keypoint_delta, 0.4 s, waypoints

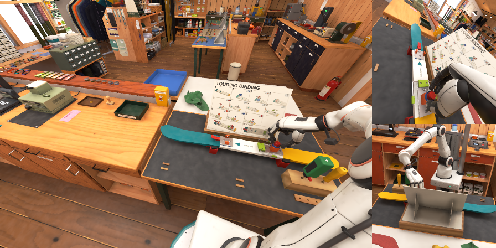R 482 561 430, 2 100 1, -66 1 75, 30, tips 21 41 176, 33 92 178, 8 92 177, -14 57 93, -30 56 85. Base. Camera 700, 0 70 71, 100 0 0

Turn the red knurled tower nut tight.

R504501503501501523486500471t500505500i500497500m501496500r500500499l500500499 B500500500
